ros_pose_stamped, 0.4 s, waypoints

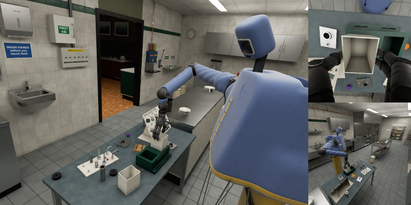R 549 -352 197, 0 0 -100, 23 97 0, 85, tips 0 -55 177, 15 52 178, -15 52 178. Base. Camera 250 842 921, 28 -90 -34, -94 -32 8
pose: {position: {x: 0.5488, y: -0.3518, z: 0.1971}, orientation: {x: 0.116, y: 0.993, z: 0.001, w: 0.002}}
gripper: {position: 0.0846}
thumb: {thumb_x: 0.0000, thumb_y: -0.0549, thumb_z: 0.1766}
index: {index_x: 0.0152, index_y: 0.0521, index_z: 0.1781}
middle: {middle_x: -0.0152, middle_y: 0.0522, middle_z: 0.1781}
base: {forward: 0.0000, left: 0.0000, turn_left: 0.000}

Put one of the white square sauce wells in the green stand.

pose: {position: {x: 0.5492, y: -0.3516, z: 0.1463}, orientation: {x: 0.116, y: 0.993, z: 0.000, w: 0.002}}
gripper: {position: 0.0697}
thumb: {thumb_x: 0.0000, thumb_y: -0.0386, thumb_z: 0.1755}
index: {index_x: 0.0152, index_y: 0.0391, index_z: 0.1771}
middle: {middle_x: -0.0152, middle_y: 0.0392, middle_z: 0.1771}
base: {forward: -0.0002, left: 0.0002, turn_left: 0.000}
